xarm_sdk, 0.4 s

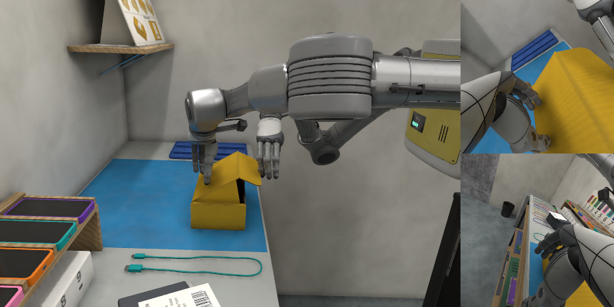R 465 -103 964, -10 20 -97, 27 95 17, 80, tips 11 3 134, 25 99 135, 7 99 135, -11 99 131. L 652 -63 962, 0 0 -100, -16 99 0, 53, tips 13 -16 134, 25 -86 136, 6 -86 135, -12 -86 132. Base. Camera 591 745 1316, 0 -94 -34, -100 -1 3
right.set_servo_cartesian([464.8, -102.7, 964.1, 170.2, -8.6, 165.4])
right.set_gripper_position(659)
right.move_thumb(10.8, 2.8, 133.6)
right.move_index(25.1, 99.4, 135.3)
right.move_middle(6.7, 99.3, 135.5)
right.move_ring(-10.9, 99.3, 131.4)
left.set_servo_cartesian([651.8, -63.1, 961.7, 180.0, -0.1, -170.7])
left.set_gripper_position(438)
left.move_thumb(12.9, -16.2, 134.1)
left.move_index(24.8, -85.7, 135.6)
left.move_middle(6.4, -85.9, 135.4)
left.move_ring(-11.5, -86.5, 131.7)
base.move(0.0, 0.0, 0.0)

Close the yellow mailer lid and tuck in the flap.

right.set_servo_cartesian([486.0, -102.9, 951.2, 169.4, -4.9, 165.5])
right.set_gripper_position(658)
right.move_thumb(11.0, 2.9, 133.6)
right.move_middle(6.7, 99.4, 135.5)
right.move_ring(-11.9, 100.0, 130.9)
left.set_servo_cartesian([654.1, -63.8, 964.4, 179.9, -0.2, -170.7])
left.set_gripper_position(434)
left.move_thumb(12.8, -16.5, 134.0)
left.move_index(25.3, -85.5, 135.6)
left.move_middle(6.4, -86.0, 134.7)
left.move_ring(-11.5, -86.6, 131.7)
base.move(0.0, 0.1, 0.0)
